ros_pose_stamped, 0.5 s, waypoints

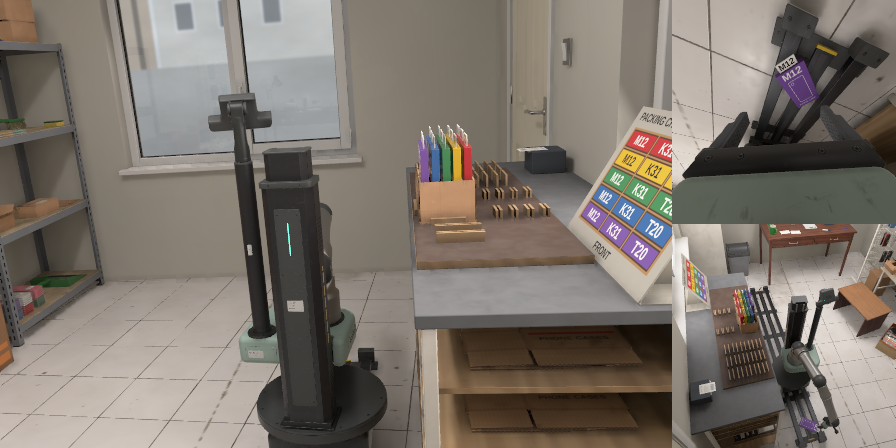R 563 153 253, -31 -10 -95, 50 -86 -7, 104. Base. Camera -1643 -475 1251, 94 22 -25, 21 -98 -7
pose: {position: {x: 0.5630, y: 0.1530, z: 0.2532}, orientation: {x: 0.951, y: 0.263, z: -0.163, w: 0.008}}
gripper: {position: 0.1037}
base: {forward: 0.0000, left: 0.0000, turn_left: 0.000}

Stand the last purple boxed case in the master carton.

pose: {position: {x: 0.5431, y: 0.1299, z: 0.0864}, orientation: {x: 0.857, y: 0.483, z: -0.179, w: 0.002}}
